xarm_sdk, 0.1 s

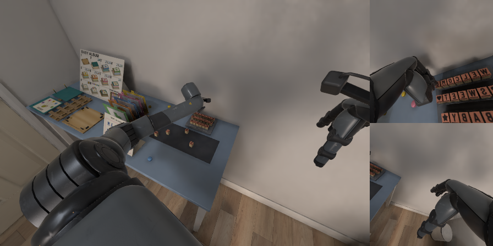R 440 -52 383, 0 0 -100, 100 0 0, 96, tips 17 -13 122, 29 106 123, 6 107 125, -18 107 121. L 649 439 57, -1 0 -100, -85 -53 1, 0, tips 23 -44 81, 23 -47 124, 6 -44 75, -13 -40 67. Camera 110 53 622, 53 45 -72, 65 -76 0
right.set_servo_cartesian([439.7, -52.3, 382.6, 180.0, 0.0, 90.0])
right.set_gripper_position(850)
right.move_thumb(16.8, -12.7, 121.9)
right.move_index(29.1, 106.0, 123.5)
right.move_middle(5.6, 107.0, 124.6)
right.move_ring(-18.0, 106.8, 121.1)
left.set_servo_cartesian([648.9, 438.5, 57.4, 179.4, 0.2, -58.3])
left.set_gripper_position(0)
left.move_thumb(23.4, -43.5, 80.8)
left.move_index(23.5, -47.4, 123.9)
left.move_middle(5.6, -43.6, 75.0)
left.move_ring(-13.1, -40.0, 67.2)

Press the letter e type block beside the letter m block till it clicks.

right.set_servo_cartesian([440.6, -52.7, 382.0, 180.0, 0.0, 90.0])
left.set_servo_cartesian([647.4, 438.0, 47.5, 179.4, 0.3, -58.2])
left.move_thumb(23.5, -44.2, 80.8)
left.move_index(23.6, -47.8, 124.0)
left.move_middle(5.6, -43.6, 74.9)
left.move_ring(-13.0, -40.0, 67.1)
